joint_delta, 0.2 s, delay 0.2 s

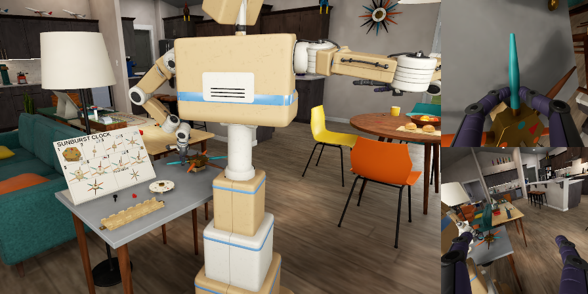R joints 105 123 -100 101 -56 70 144, 235 -453 494, 54 83 -14, 79 -56 -27, 126, tips 0 -74 146, 0 74 147. L joints 19 62 -92 108 15 -65 -65, 237 425 64, 39 32 -86, 67 55 50, 8, tips 0 13 145, 0 -11 146. Torso joints 698. Base. Camera -1069 -385 637, 87 38 -31, 40 -92 -2

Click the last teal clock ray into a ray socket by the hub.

L322477716499550511351492t500464476i500549456 B500500500
